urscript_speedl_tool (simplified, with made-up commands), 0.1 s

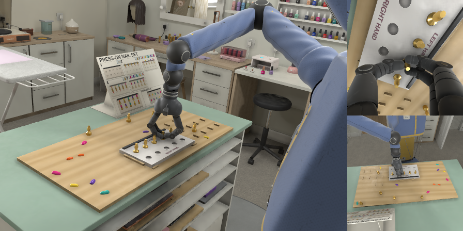R 16 609 1264, -6 100 1, -98 -6 20, 0, tips 0 -13 158, 15 8 160, -15 9 160. Base. Camera 1443, 4 37 93, 100 -9 0

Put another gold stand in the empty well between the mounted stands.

speedl(in_tool([0.000, 0.000, 0.000, 0.00, 0.00, 0.00]), a=5)
rq_move(255)
set_thumb([0.000, -0.032, 0.003])
set_index([0.000, 0.027, 0.000])
set_middle([0.000, 0.029, 0.003])
set_base([0.000, 0.000, 0.00])
